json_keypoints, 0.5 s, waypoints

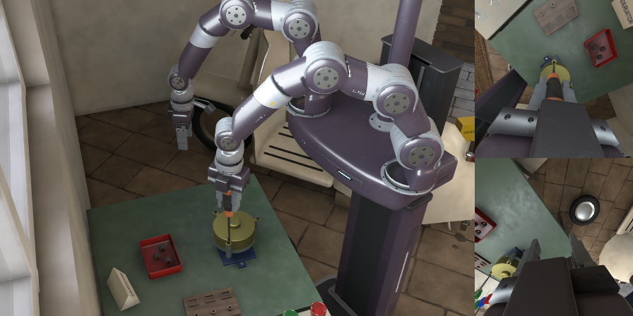R 340 -430 201, 0 0 -100, -66 -76 0, 60. L 414 -72 250, 1 0 -100, 51 -86 1, 30. Base. Camera 979 790 1246, -44 -64 -63, -83 56 0
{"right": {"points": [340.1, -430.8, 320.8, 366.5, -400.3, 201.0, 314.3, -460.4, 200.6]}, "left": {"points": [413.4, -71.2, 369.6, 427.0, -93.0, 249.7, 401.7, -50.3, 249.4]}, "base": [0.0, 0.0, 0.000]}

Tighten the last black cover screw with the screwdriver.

{"right": {"points": [339.9, -430.7, 320.9, 366.2, -400.2, 201.1, 314.1, -460.3, 200.7]}, "left": {"points": [414.9, -72.2, 370.3, 433.8, -79.8, 250.4, 396.7, -63.9, 250.3]}, "base": [-0.2, 0.0, 0.000]}
